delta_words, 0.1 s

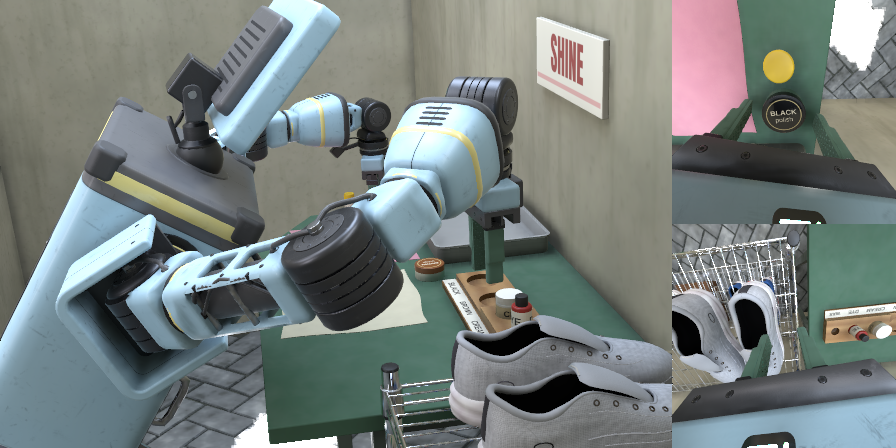R 157 453 1094, 1 100 1, -23 0 97, 38. L 42 664 2031, 0 100 -1, 14 1 99, 85. Base. Camera 694, -3 33 94, 100 8 0

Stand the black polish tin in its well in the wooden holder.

R right 0 L down 4 tipaway 0 B500500500
